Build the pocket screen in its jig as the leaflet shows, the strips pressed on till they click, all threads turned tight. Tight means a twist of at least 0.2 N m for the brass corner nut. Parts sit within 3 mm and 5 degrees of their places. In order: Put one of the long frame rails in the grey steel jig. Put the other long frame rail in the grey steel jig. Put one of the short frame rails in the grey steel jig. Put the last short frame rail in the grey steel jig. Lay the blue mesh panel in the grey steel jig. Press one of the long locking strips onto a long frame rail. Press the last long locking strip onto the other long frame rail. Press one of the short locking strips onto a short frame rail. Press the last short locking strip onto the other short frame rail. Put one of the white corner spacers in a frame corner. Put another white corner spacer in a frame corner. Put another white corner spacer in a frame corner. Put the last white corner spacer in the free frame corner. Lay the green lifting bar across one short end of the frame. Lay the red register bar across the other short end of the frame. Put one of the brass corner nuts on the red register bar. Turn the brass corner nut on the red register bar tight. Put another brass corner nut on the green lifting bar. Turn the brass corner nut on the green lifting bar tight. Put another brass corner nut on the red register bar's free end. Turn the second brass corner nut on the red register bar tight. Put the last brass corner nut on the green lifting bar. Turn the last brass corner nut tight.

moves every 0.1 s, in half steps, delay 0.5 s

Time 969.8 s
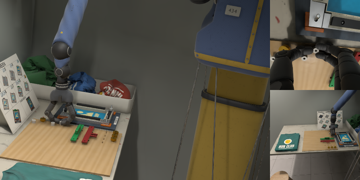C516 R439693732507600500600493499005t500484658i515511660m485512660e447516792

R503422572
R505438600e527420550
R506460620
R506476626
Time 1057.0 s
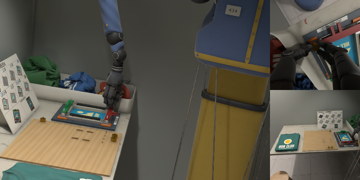C516 R497678790500600500432500427013t500481677i515517679m485517678e456490808

R502496498500578500500t500498500i500502500m500502500
R502496500500540500500t500497500i500503500m500503500
R502498500t500496500i500504500m500504500
Ri500504500
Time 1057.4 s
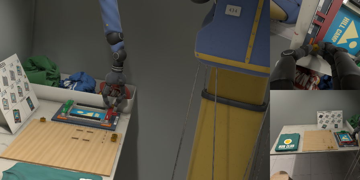C516 R497678790500600500401500489014t500481677i515517679m485517678e456490810

R502498500
R502498500500478502500e500502502
R502498502500442502500
R502498502500414500500
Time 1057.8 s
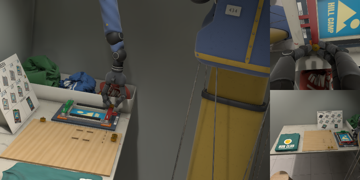C516 R497678790500600500403500524020t500477677i515520679m485520678e457490810

R502498502500402500500
R502498500500400500500e498500498
R500498500500400500500
R500498502500402500500
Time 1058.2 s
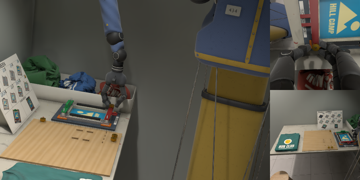C516 R498678790500600500400500506025t500475677i515523679m485522678e457490810

R500498502500402500500
R500498500500402500500
R500498500500402500500e500504498
R502498500500402500500
